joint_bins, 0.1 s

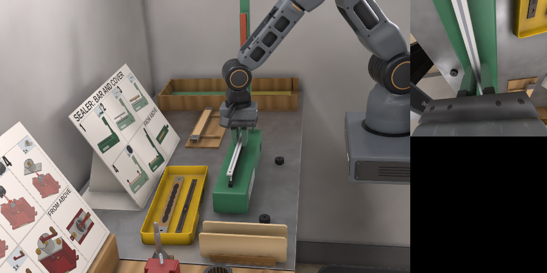R joints -19 28 109 0 43 -71, 469 138 954, -1 0 -100, 100 -1 -1, 13. Torso joints 542. Base. Camera 271 1387 1559, 21 -88 -42, -98 -20 -8

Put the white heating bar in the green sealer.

128 129 128 128 127 128 0 128 128 128 128
